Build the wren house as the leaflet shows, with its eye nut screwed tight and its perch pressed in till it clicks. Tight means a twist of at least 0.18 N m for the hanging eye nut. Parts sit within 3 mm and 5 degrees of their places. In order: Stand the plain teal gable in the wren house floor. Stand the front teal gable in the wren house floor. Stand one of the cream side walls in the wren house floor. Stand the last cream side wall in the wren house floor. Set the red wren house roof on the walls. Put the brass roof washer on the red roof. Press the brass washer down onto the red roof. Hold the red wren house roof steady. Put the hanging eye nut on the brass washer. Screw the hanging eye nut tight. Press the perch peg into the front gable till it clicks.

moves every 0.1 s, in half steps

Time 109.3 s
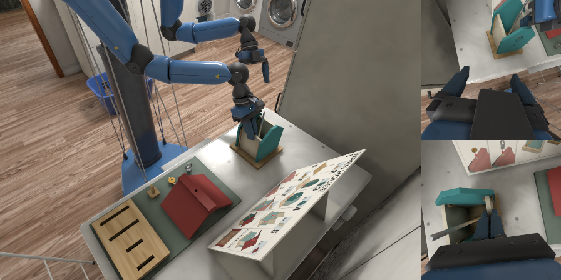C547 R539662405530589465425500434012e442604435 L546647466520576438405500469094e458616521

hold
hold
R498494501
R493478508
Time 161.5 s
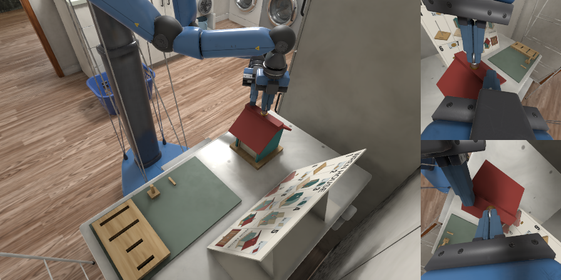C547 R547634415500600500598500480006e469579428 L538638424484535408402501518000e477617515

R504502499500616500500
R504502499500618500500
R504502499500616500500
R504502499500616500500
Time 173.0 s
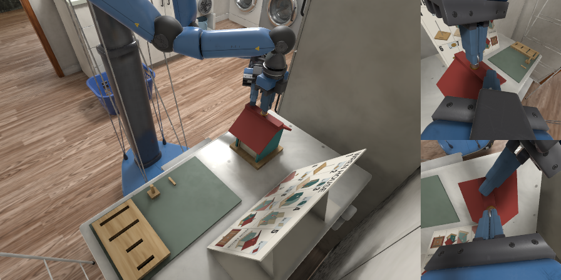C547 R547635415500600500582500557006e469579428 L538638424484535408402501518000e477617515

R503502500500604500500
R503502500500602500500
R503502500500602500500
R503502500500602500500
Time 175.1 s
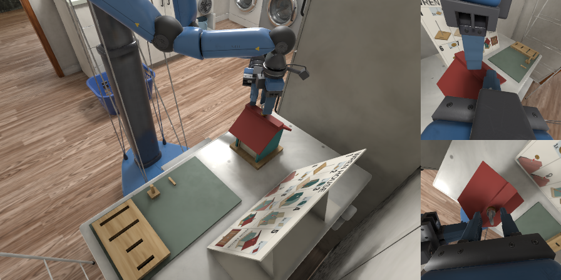C547 R547635415500600500504500400042e469579428 L538638424484535408402501518000e477617515

R502470499500498500500
R491454492499494498500
R472444483498492494500
R453462475495486486500
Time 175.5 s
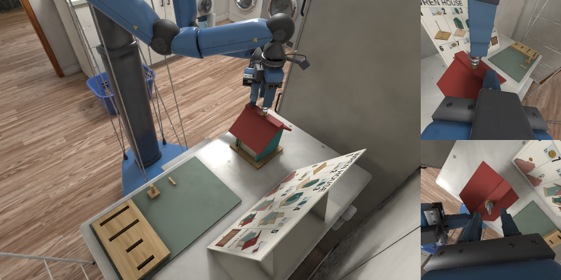C547 R544625413503600499508499400042e466583428 L538638424484535408402501518000e477617515

R437502467486472478500
R428528462481460475500
R430532460475454477500
R433532461469450483500
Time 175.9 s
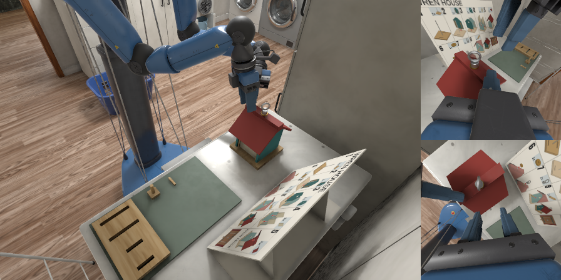C547 R529628406523597489533481408042e444602429 L538638424484536408402501518000e477617515

R431534462468448491500
R429536463468448497500
R428536462466450501500
R428534462465450504500
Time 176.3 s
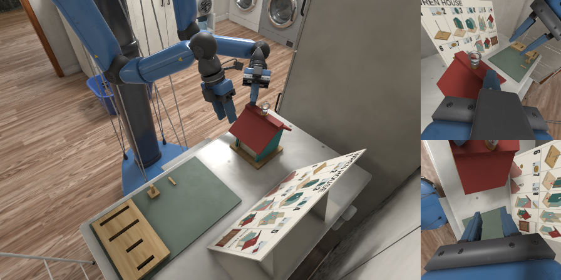C547 R513635398534591476564459435042e422613432 L538638424484535408402501518000e477617515

R427532463464450505500
R425532461462452506500
R428532462462454509500
R429532463460454510500
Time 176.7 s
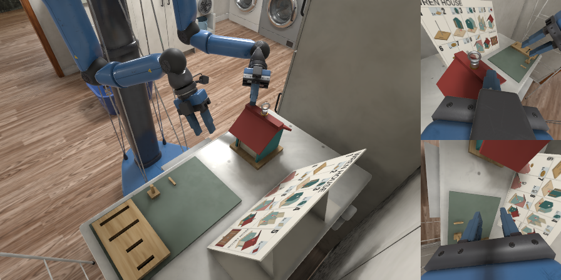C547 R495642390541584465583450477042e401617438 L538638424484536408402501518000e477617515

R429532463458456511500
R428532464458458514500
R428532464456458515500
R428532464458458517500
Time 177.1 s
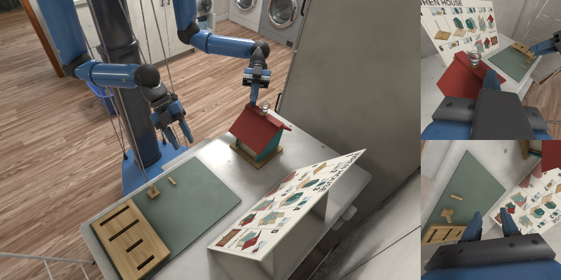C547 R479649382547576454588459522042e383616448 L538638424484536408402501518000e477617515

R427532463460458523500
R424534462463460528500
R419538463471460535500
R420546461478464534500
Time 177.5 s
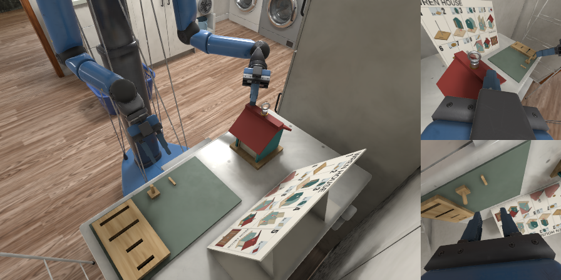C547 R461656374547572450581487557042e377613459 L538638424484536408402501518000e477617515

R433554455489476526500
R455556457499488518500
R485546466
R503530478
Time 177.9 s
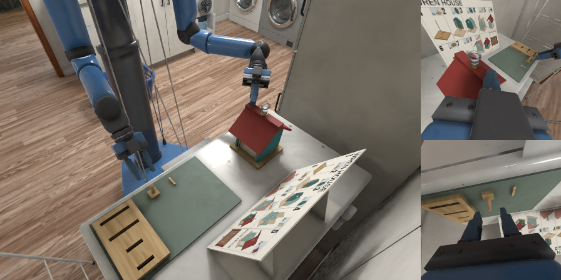C547 R450667366543576452574500567042e383614461 L538638424484536408402501518000e477617515

R506514491
hold
hold
R502500499
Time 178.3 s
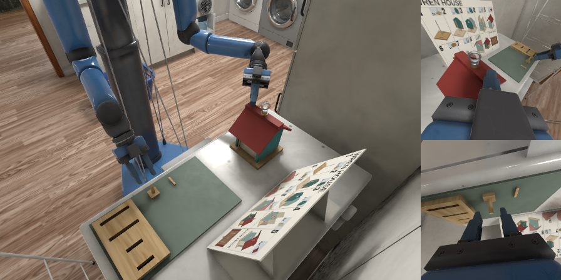C547 R451669365543577452574500567042e384614460 L538638424484536408402501518000e477617515

R504504495
R512516489
R516526485
R518530481
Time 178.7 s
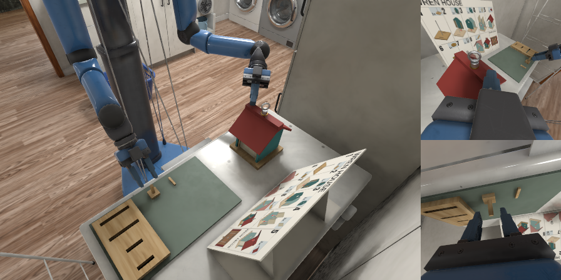C547 R452672363543577452575500567042e385615457 L538638424484536408402501518000e477617515

R520530480
R516526485
R512518489
hold
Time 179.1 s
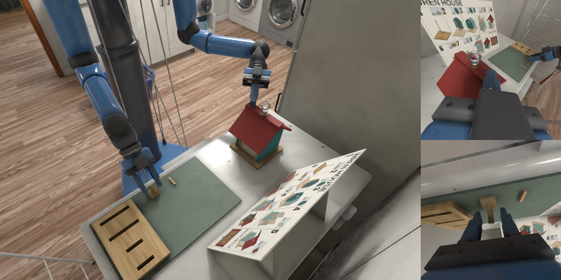C547 R455677359543577452574500567042e388616453 L538638424484536408402501518000e477617515

hold
R502500499500500500460
R502500499500500500460
R502502499500500500460
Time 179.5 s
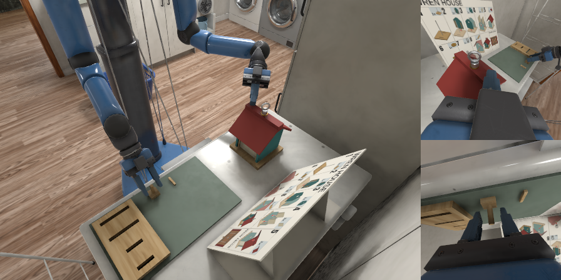C547 R455677359543576452574500567040e388616453 L538638424484536408402501518000e477617515

hold
R503500498501500502468
hold
hold
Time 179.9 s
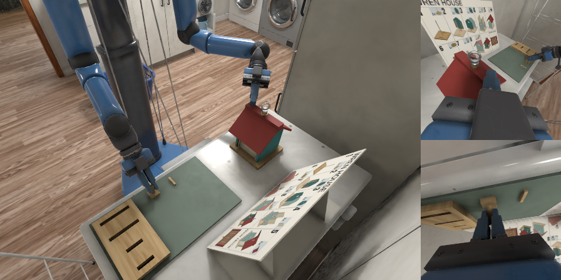C547 R455677359543577452574500567011e388616452 L538638424484536408402501518000e477617515

hold
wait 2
R502484499
R506464501498498501500 L499520498
R516450515497492502500
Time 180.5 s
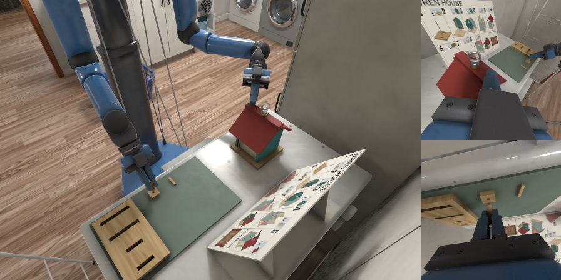C547 R456672360543577452573501568011e388616453 L538638424484535408402501518000e477617515

R530444533492486506500 L498522501
R545460549483470511500 L498524501
R557480562474456515500
R557490565471452517500
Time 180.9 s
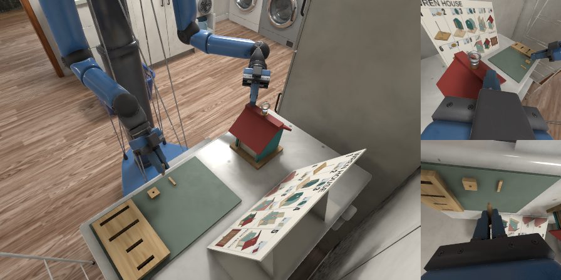C547 R466664372548573452553519582011e382615455 L538638424484535408402501518000e477617515

R553494563471452517500
R552496561469450516500
R549496561468450514500
R549496561466452515500
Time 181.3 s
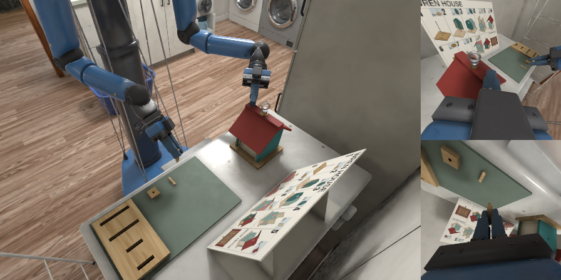C547 R476662386557568454517545588011e376614453 L538638424484535408402501518000e477617515

R547496562466454515500
R547500562466454515500
R548502559464454515500
R546504558462456513500
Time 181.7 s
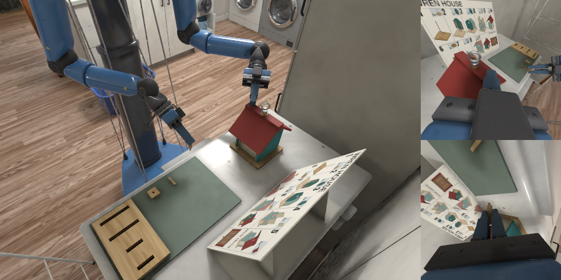C547 R486662400565563457481568570011e373614448 L538638424484535408402501518000e477617515

R548504556462456513500
R547506555462456513500
R548508554461456512500
R546510551458458511500
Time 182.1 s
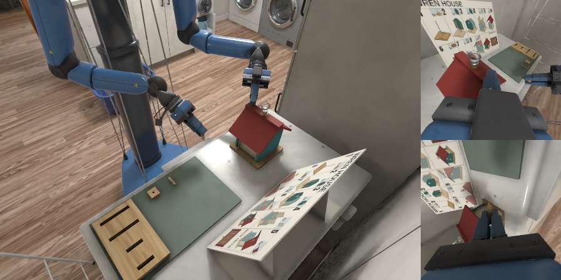C547 R496663412572557461455582536011e376614443 L538638424484535408402501518000e477617515

R548510549458458511500
R546514548458460511500
R548514546457460510500
R548516544456460508500
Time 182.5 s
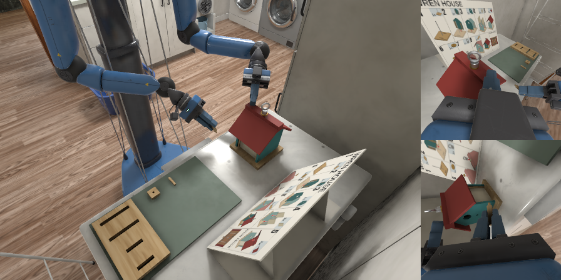C547 R506666423579551467444582491011e382616440 L538638424484535408402501518000e477617515

R551516544458462507500
R560516550459464506500
R572516551464470505500
R578512536478482504500
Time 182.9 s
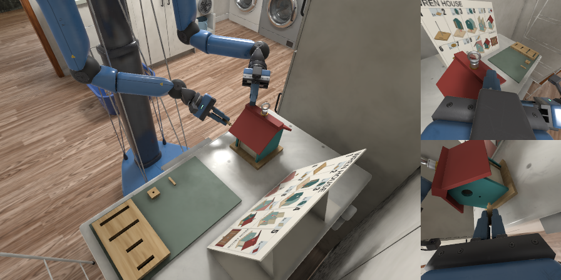C547 R520669434585545472447572454011e394617440 L538638424484535408402501518000e477617515

R578508516492492503500
R560506497
R539502485
R519500488
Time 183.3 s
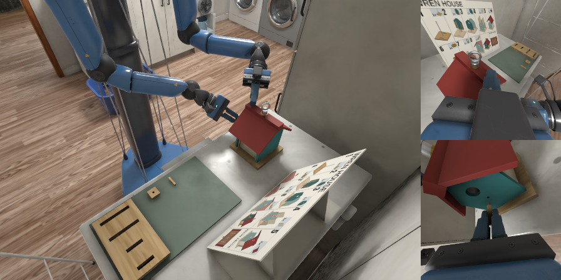C547 R532669433585545474448571452011e407616441 L538638424484535408402501518000e477617515

R506502495
hold
hold
hold
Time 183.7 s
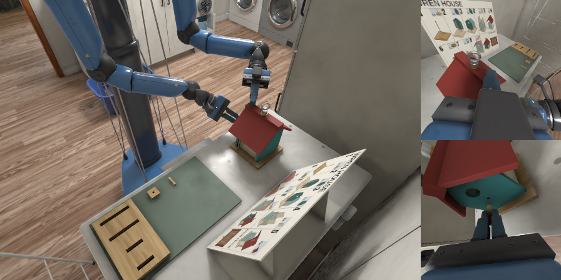C547 R532669433585545474448571452011e407616441 L538638424484535408402501518000e477617515

R506500495
R508500491500502500500
R510502490
R509502488500500500500
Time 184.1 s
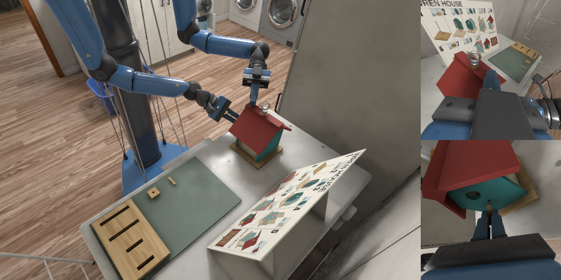C547 R533669432585545473448571453011e408616441 L538638424484535408402501518000e477617515

R510502490
R510502490
R510502490
R512500489
